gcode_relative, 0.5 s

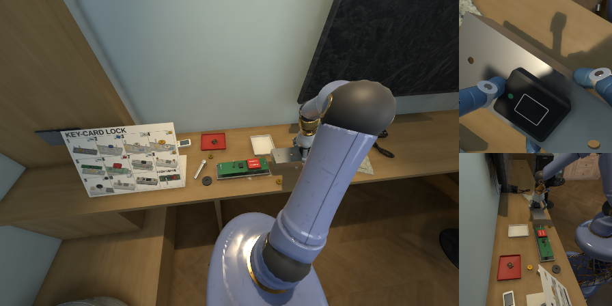R 450 -270 106, 0 -29 -96, 1 96 -29, 80, tips 0 -41 145, 47 23 146, -45 23 146. Camera 16 141 701, 62 -8 -78, -12 -99 0

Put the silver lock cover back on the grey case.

G91 G1 X12.1 Y51.4 Z37.2 A-0.1 B-0.1 C0.2 S65.6
M100 (thumb) 0.0 -0.9 0.6
M100 (index) -0.3 1.1 0.5
M100 (middle) 0.5 1.8 1.0
